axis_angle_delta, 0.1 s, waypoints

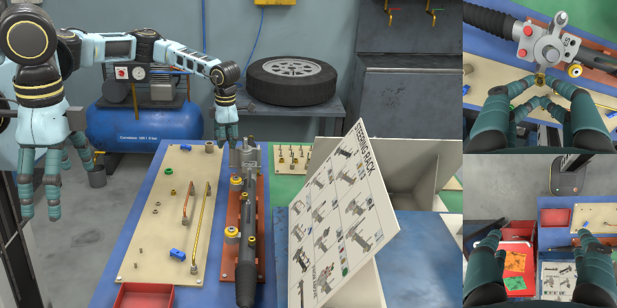R 308 -362 411, 0 0 -100, 0 100 0, 112, tips 19 -66 131, 19 66 131, -19 66 131, -19 -66 131. L 504 303 148, 1 0 -100, 31 -95 0, 10, tips 19 13 131, 19 -13 131, -19 -6 128, -19 5 128. Base. Camera 594 -893 757, -5 88 -47, 100 6 0

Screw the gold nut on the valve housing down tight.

right position: 0.0 0.0 0.0; rotation: -0.48 -0.87 0.08 0.1
left position: 0.5 2.0 0.0; rotation: 0.00 0.00 -1.00 66.8; gripper: 0.0; thumb: 0.0 -1.7 -0.8; index: 0.0 2.6 -1.3; middle: 0.0 1.6 -0.9; ring: 0.0 -1.6 -0.9
base: 0.0 0.0 0.0
